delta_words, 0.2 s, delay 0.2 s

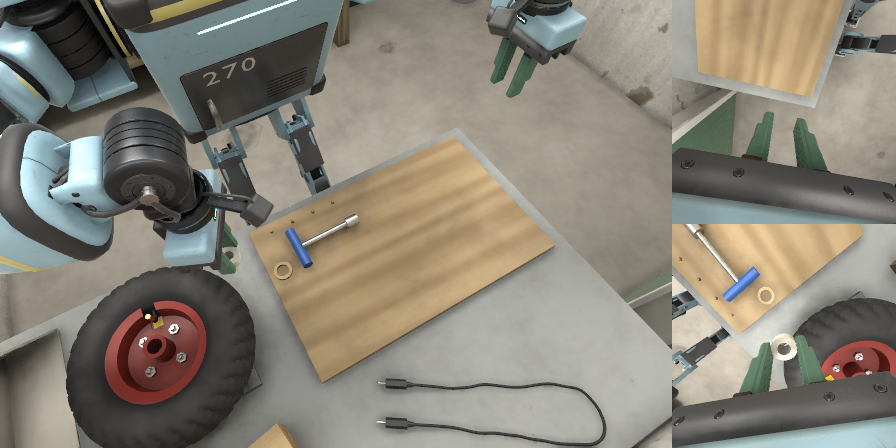R -168 477 222, 7 100 0, 7 0 -100, 29. L 245 408 471, 1 100 -1, -48 1 88, 26. Base. Camera 620, -3 87 49, 100 3 0

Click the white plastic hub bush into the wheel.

R left 65 near 72 tipright 4 close 29 L right 0 tipaway 0 B500500500
